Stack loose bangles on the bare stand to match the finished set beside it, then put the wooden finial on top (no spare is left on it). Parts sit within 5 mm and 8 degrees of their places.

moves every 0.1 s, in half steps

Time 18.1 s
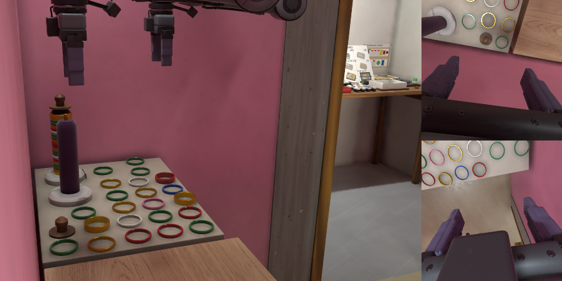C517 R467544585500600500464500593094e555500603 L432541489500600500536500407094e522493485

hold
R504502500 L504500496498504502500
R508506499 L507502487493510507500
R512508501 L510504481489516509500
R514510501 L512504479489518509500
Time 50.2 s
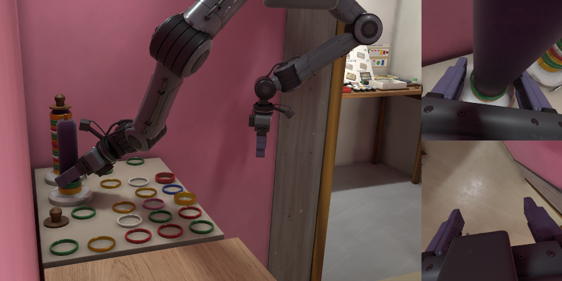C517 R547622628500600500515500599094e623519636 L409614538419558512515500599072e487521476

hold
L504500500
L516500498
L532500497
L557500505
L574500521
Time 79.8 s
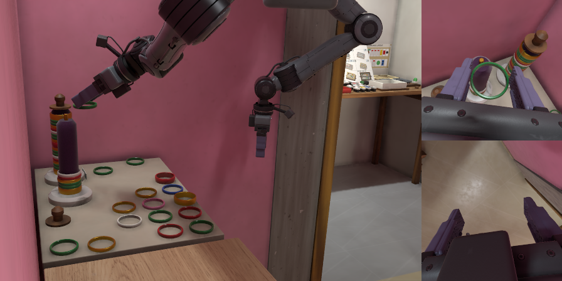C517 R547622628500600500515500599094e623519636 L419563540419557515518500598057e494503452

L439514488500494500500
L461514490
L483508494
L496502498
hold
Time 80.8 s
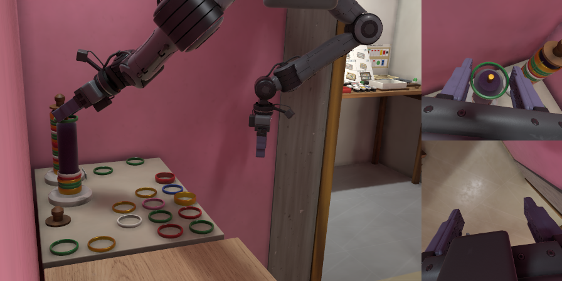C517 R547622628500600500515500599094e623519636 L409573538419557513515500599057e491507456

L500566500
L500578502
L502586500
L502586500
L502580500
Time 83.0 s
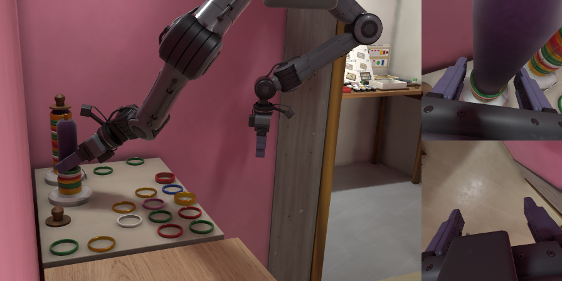C517 R547622628500600500515500599094e623519636 L411605538419557513515500599072e492521469

L539502490
L559506482500502500500
L572510475500504500500e521492470
L581514468500506500500
L587514463500508500500
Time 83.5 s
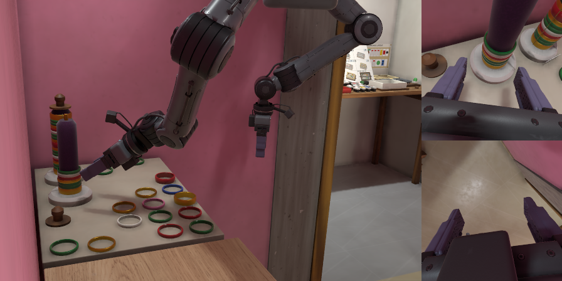C517 R547622628500600500515500599094e623519636 L429607531420558516519500598072e498519462

L589516461500508500500
L587516462500508502500
L587516463500510502500
L587516463500510500500
L587516462500508500500
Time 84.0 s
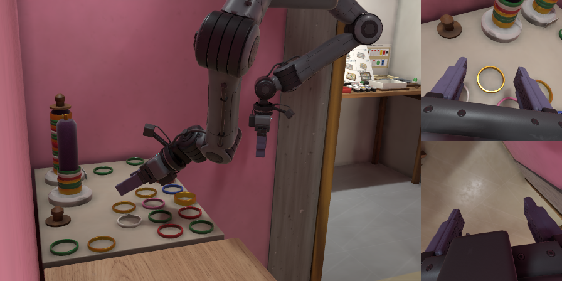C517 R547622628500600500515500599094e623519636 L454611520421558523528500596072e508517453

L585516464500508500500e529496483
L583516466500508500500e525498488
L566512472
L546508479500502500500
L525506490
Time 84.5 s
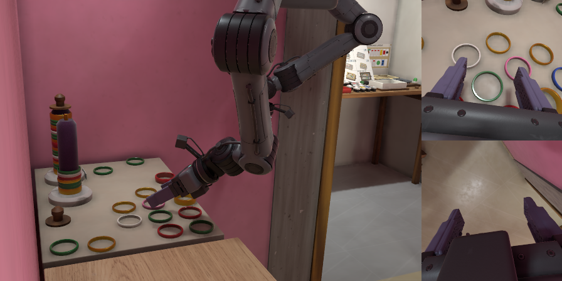C517 R547622628500600500515500599094e623519636 L472614512423557526532500595072e515517450

hold
hold
hold
L500500500
L498506500
L494514503
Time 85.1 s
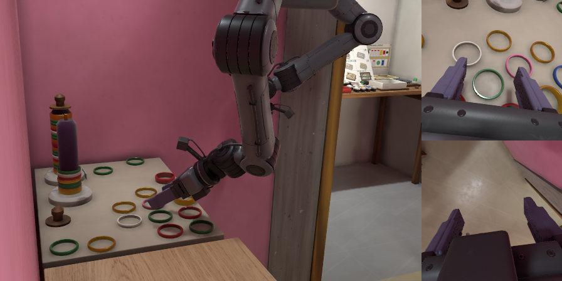C517 R547622628500600500515500599094e623519636 L472616512422557526532500595072e516517450

L494528505
L494542505
L496540504
L496528502
L500516500
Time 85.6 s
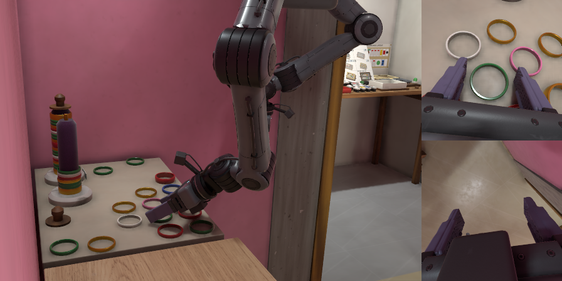C517 R547622628500600500515500599094e623519636 L471625513422557526532500595072e516523455

hold
L500502500
L500500498500500500482
hold
hold
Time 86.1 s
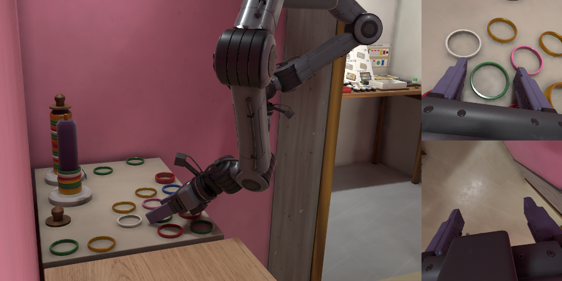C517 R547622628500600500515500599094e623519636 L471625513422557526532500595064e517523455

hold
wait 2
L500498500500500500496
L500486500
L496470502
L481448508
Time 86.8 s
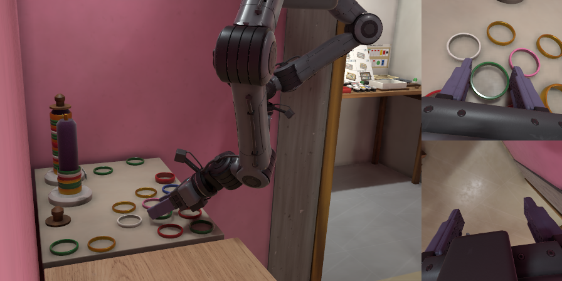C517 R547622628500600500515500599094e623519636 L471622513423558526532500595058e516521454

L463428514500498500500
L450420519500496500500e473458474
L444420523500494500500e472462481
L438422526500494500500e476466484
L436422524500494502500e479468488
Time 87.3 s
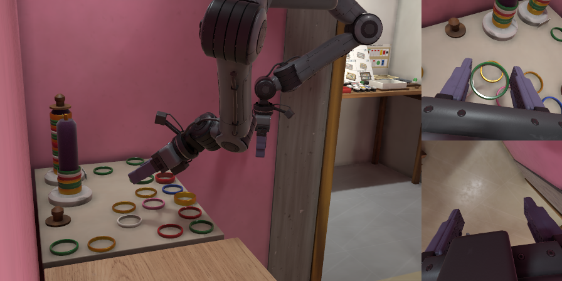C517 R547622628500600500515500599094e623519636 L459603518422558523528500596058e510510447

L434424524500494502500e477470490
L434426526502494500500
L432428527502494500500
L430430527500492500500
L428434529500494500500
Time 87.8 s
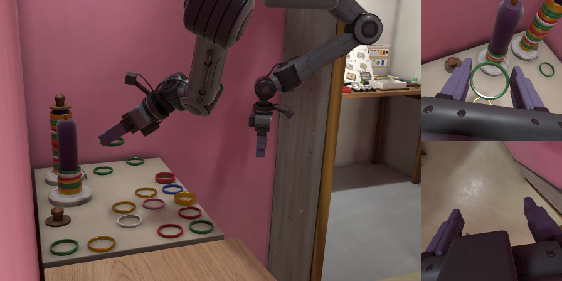C517 R547622628500600500515500599094e623519636 L439580526420557518522500598058e503503446

L426434529500494500500
L424438529500494500500
L423444532500494500500
L423460532
L428480527500496500500
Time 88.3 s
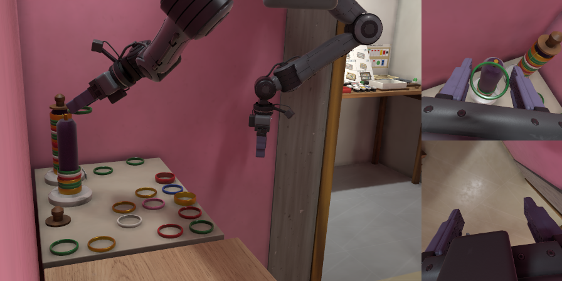C517 R547622628500600500515500599094e623519636 L419565534419557514517500599058e494501450

L450502521
L471514513
L488512505
hold
hold
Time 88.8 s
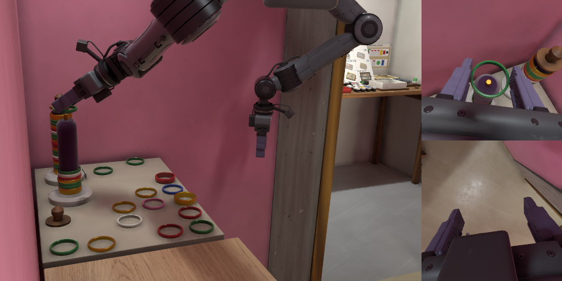C517 R547622628500600500515500599094e623519636 L409566538419557512515500599057e490503454

L502516498e494500505
L504536498
L502554500
L502570502
L502586500
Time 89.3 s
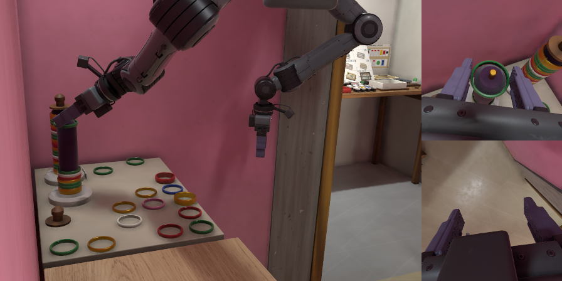C517 R547622628500600500515500599094e623519636 L410577538419557512515500599057e490507458

L502598500
L502598500
L500590500
L500564500
L502538500
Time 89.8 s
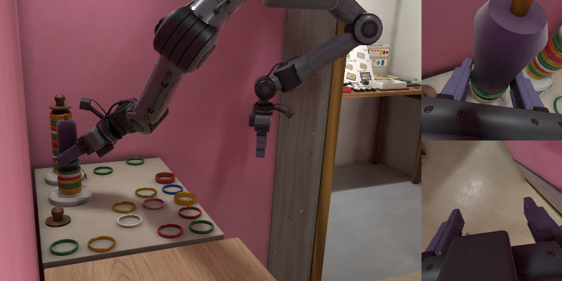C517 R547622628500600500515500599094e623519636 L410601538419557513515500599057e490518468

L502518500
hold
hold
L500500500500500498515
hold
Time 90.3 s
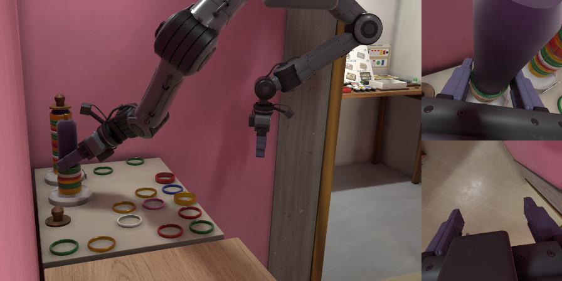C517 R547622628500600500515500599094e623519636 L410604538419557512515500599057e490519469

hold
hold
hold
hold
L502502500
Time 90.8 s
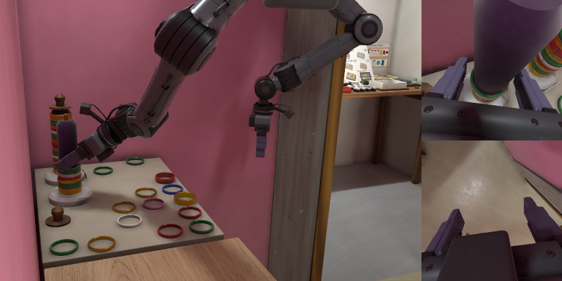C517 R547622628500600500515500599094e623519636 L410604537419558512515500599072e490519469

L516506498
L534512495
L559520484500502500500
L580524474500504500500
L593526467500506500500
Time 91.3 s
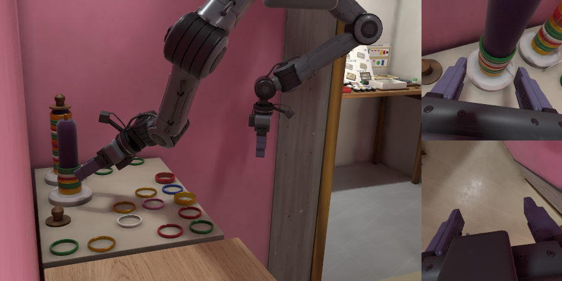C517 R547622628500600500515500599094e623519636 L425608533420558514517500598072e495520465

L595526465500508502500
L593526463500508502500e532498473
L589524465500508500500
L566518474
L543512484500502500500
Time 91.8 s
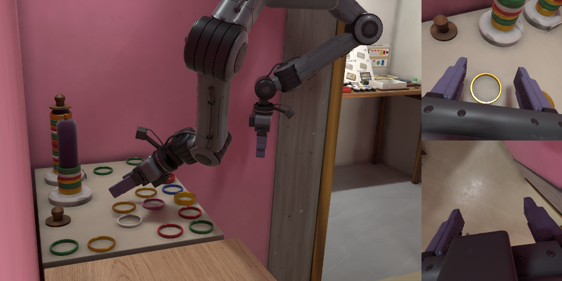C517 R547622628500600500515500599094e623519636 L448614524421558519523500597072e504520459

L520506494
hold
hold
hold
hold
L494508501
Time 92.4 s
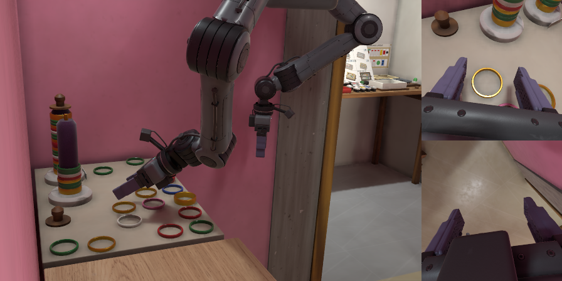C517 R547622628500600500515500599094e623519636 L449615524421558519524500597072e505520458

L490520501
L490536503
L494544503
L498536502
L500524500
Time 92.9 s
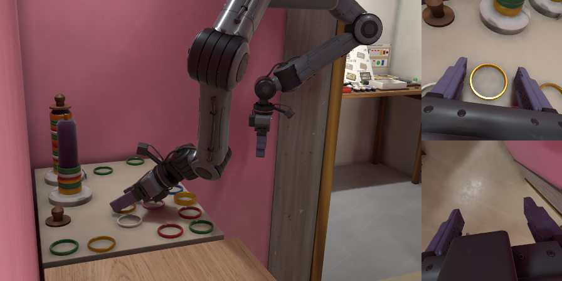C517 R547622628500600500515500599094e623519636 L447624525421558519524500597072e505525464

L500512498
hold
hold
L500500500500500500482
hold
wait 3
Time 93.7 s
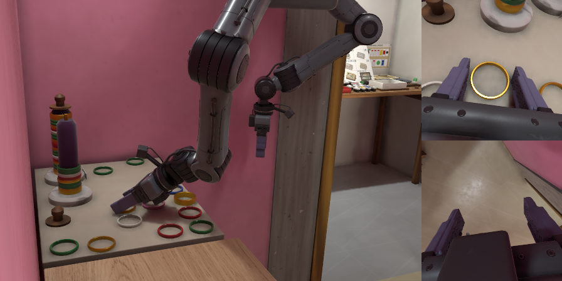C517 R547622628500600500515500599094e623519636 L447625524421558519524500597059e505526464

hold
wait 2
L500498500500500500495
L500484500
L498466500
L494440501
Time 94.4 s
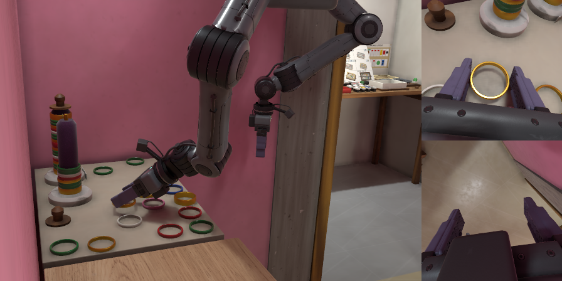C517 R547622628500600500515500599094e623519636 L447621525421558519524500597059e505524462

L490416503500498500500e486456461
L484404504e484450461
L476402506500496502500e489452465
L471402511
L465406513500496500500
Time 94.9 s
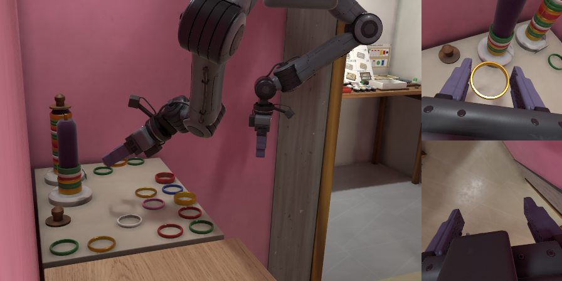C517 R547622628500600500515500599094e623519636 L441593527420557517521500598059e502511452

L459408514502496500500
L455410516502496500500
L449412517500496500500
L444416519
L436426522500498500500
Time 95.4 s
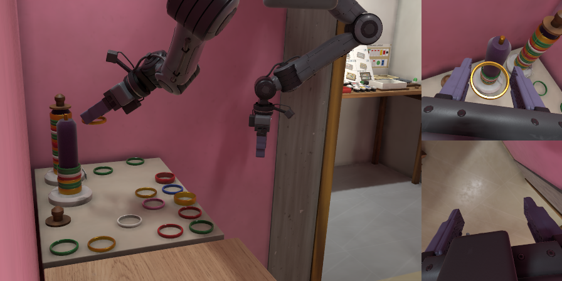C517 R547622628500600500515500599094e623519636 L427568532419557514518500598059e498501448

L430440525500496500500
L428468525e466494519
L434498522500498500500e466506527
L452514519
L473520511
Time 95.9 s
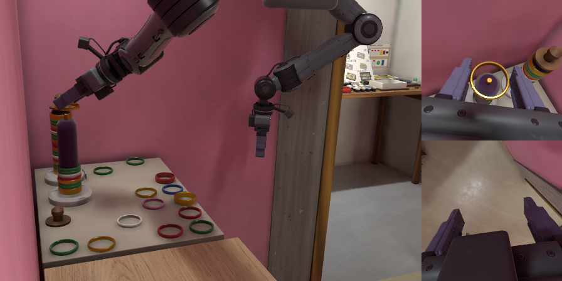C517 R547622628500600500515500599094e623519636 L410564537419557512515500599059e490500453

L488514503
hold
L500500500
hold
L500502500
L500516500
L500532500
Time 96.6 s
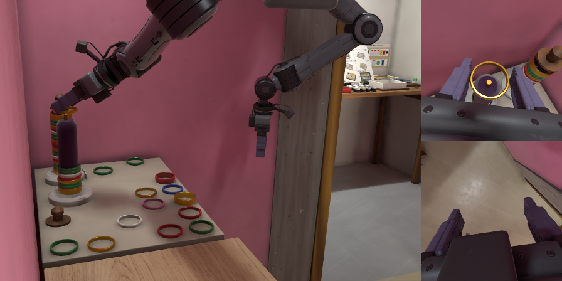C517 R547622628500600500515500599094e623519636 L409567538419557513515500599059e489502455

L500550500
L500564500
L502580500
L502594502
L502596502
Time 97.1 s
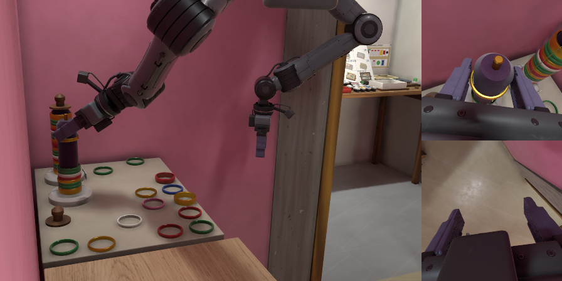C517 R547622628500600500515500599094e623519636 L409587538419557513515500599059e488510462

L500586500
L500560498
L502536500
L502516500
hold
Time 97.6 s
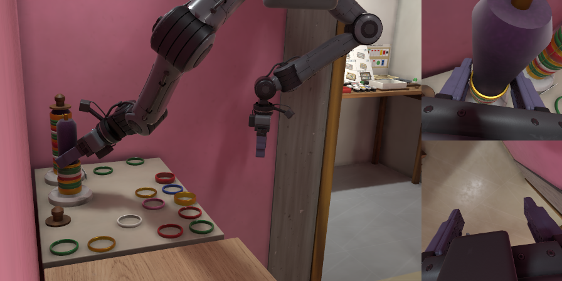C517 R547622628500600500515500599094e623519636 L409602538419557513515500599059e489517469

hold
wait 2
L500500500500500498513
hold
L500500500500500500500
hold
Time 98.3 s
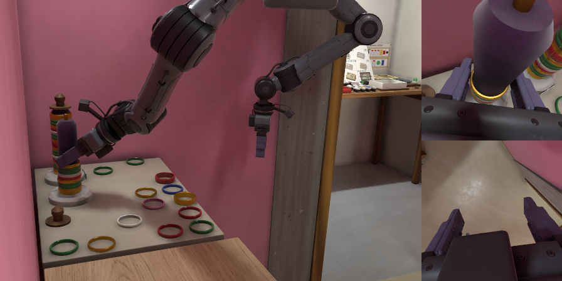C517 R547622628500600500515500599094e623519636 L409602538419558513515500599059e489517468

hold
hold
L508500499
L522500498
L542504500
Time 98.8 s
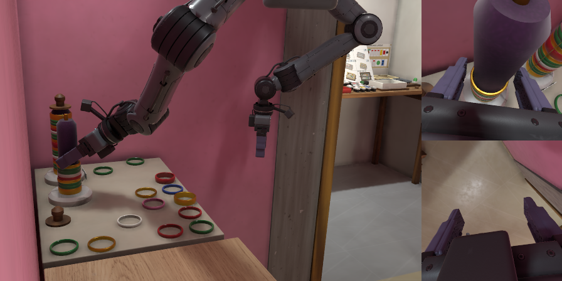C517 R547622628500600500515500599094e623519636 L412602538419558513515500599072e489517467

L565506506500502500500
L582510518500504500500e514510499
L589516532500506500500e511518511
L589518544500508502500
L587522550500508502500
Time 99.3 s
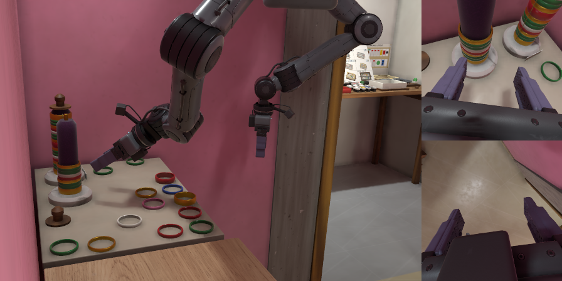C517 R547622628500600500515500599094e623519636 L434605544420558516520500598072e493521468

L584522554500508500500
L582522556500508500500
L578522559500510500500
L576522563500510500500
L571520566500508500500
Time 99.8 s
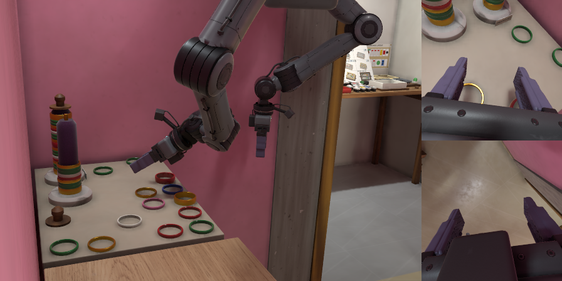C517 R547622628500600500515500599094e623519636 L456611560422558523529500596072e499532480

L567518568500506500500e522536560
L552514559500504500500e517530555
L534510541
L516506521
L507502507
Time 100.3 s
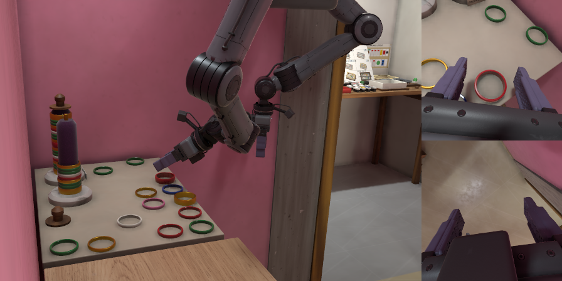C517 R547622628500600500515500599094e623519636 L469615573423558526532500595072e504539492

hold
hold
hold
L496510502
L495522507
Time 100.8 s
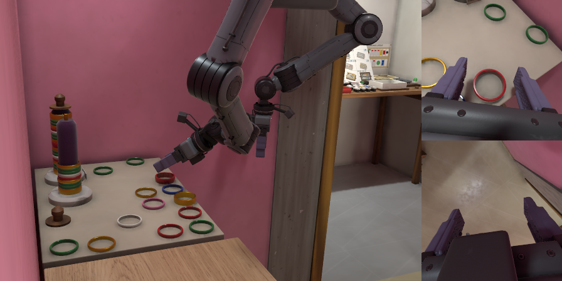C517 R547622628500600500515500599094e623519636 L468616574423558526532500595072e504539492

L497536506
L499544506
L500538502
L500524502
hold
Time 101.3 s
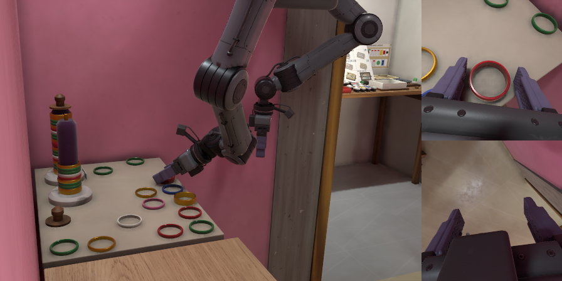C517 R547622628500600500515500599094e623519636 L468625575423558526532500595072e507542497

L500502498
L500500498500500500482
L500500500
hold
hold
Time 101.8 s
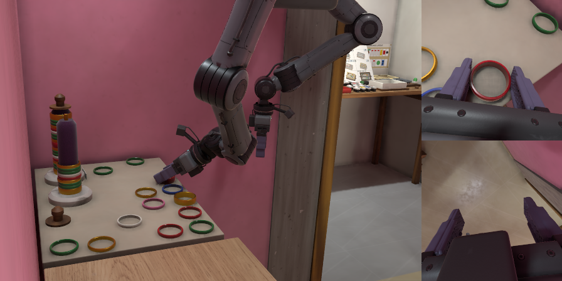C517 R547622628500600500515500599094e623519636 L468625575423558526532500595058e507542497

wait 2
L500498500
L500484500
L496468498
L481448488
L466428479500498502500e460470460
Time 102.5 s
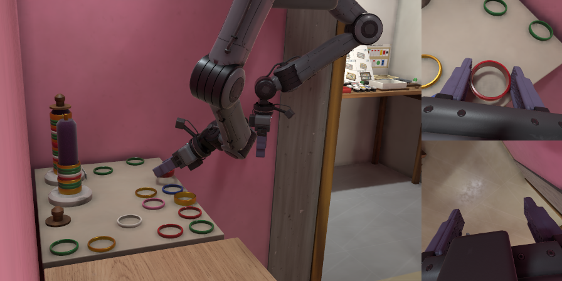C517 R547622628500600500515500599094e623519636 L466618574423558526532500595058e504540493

L453420470500496502500
L444420465500494500500
L440422464500494500500
L438424464500494500500
L438426462500494500500
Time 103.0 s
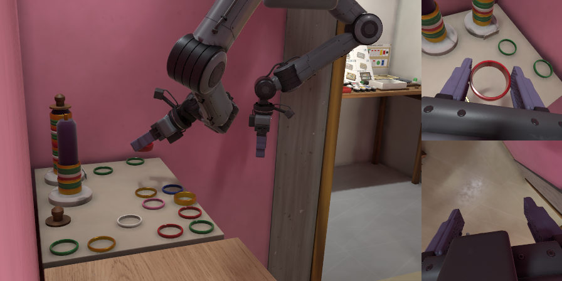C517 R547622628500600500515500599094e623519636 L451596564421558522527500596058e494528479

L438428460500494500500
L436428458500492502500e475448452
L432430458500492502500
L430432459500494500500
L431436456500494500500
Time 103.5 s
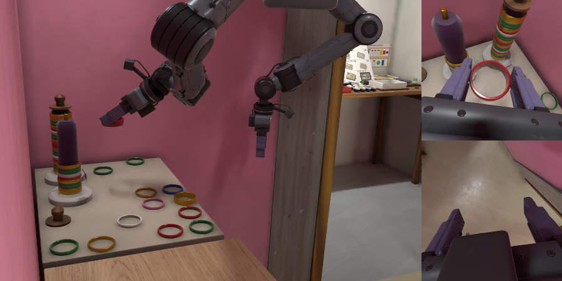C517 R547622628500600500515500599094e623519636 L433576553420557517520500598058e489514465

L429440455500494500500
L427446455502494500500
L427460455502496500500
L433480456500498498500
L451502469
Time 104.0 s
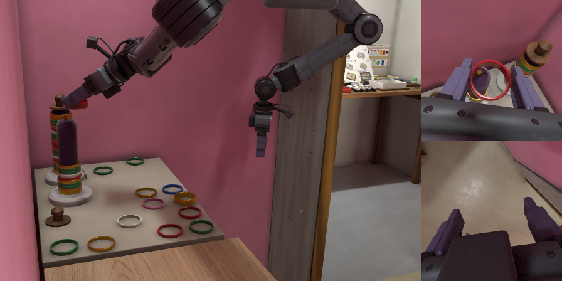C517 R547622628500600500515500599094e623519636 L413564540419557513516500599058e491504454

L470514481
L489512491
L498506498
L500502500
hold
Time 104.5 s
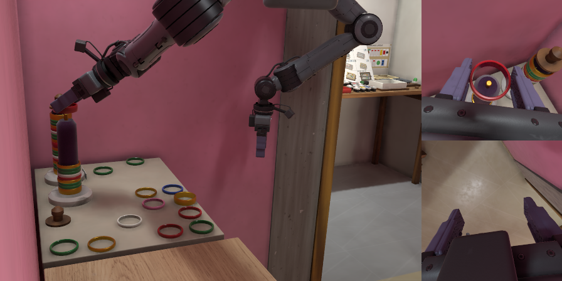C517 R547622628500600500515500599094e623519636 L409566538419558513516500599058e491504454

hold
hold
L500514500500498500500
L498532500
L500548502
L500560500
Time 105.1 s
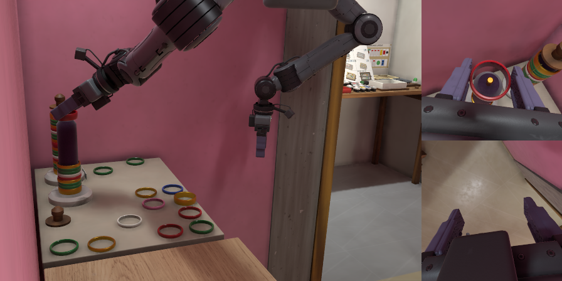C517 R547622628500600500515500599094e623519636 L409572538419558512515500599058e491507457

L500576500
L500588500
L502590502
L502580500
L500558500
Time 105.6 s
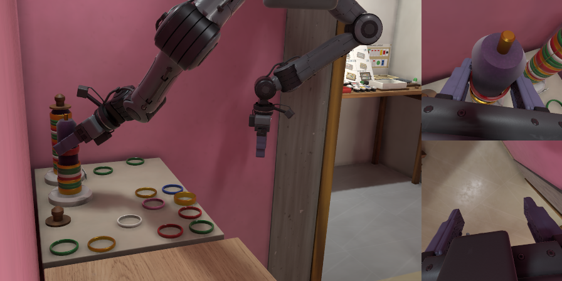C517 R547622628500600500515500599094e623519636 L409595538419558512515500599058e491516465

L500534500
L500514500
hold
hold
L500500498500500500514
hold
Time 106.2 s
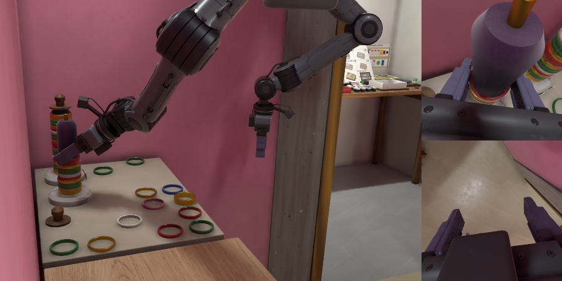C517 R547622628500600500515500599094e623519636 L409600538419558512515500599058e491518467

hold
hold
hold
hold
L508498499
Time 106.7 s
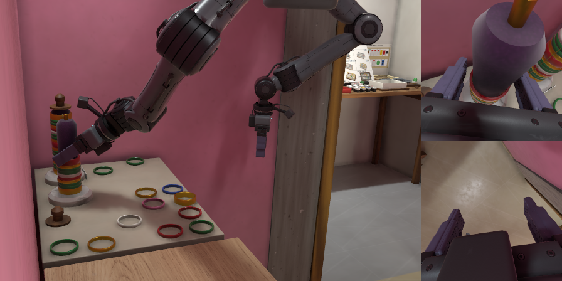C517 R547622628500600500515500599094e623519636 L409600538419557512515500599072e491518467

L524494496
L545494486
L565494468
L573498447
L567510427
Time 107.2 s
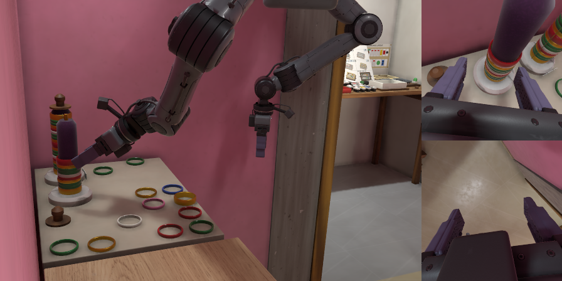C517 R547622628500600500515500599094e623519636 L424599529419558512515500599072e497516459

L554520416
L546524411
L541528408e527474465
L537530406
L533532406
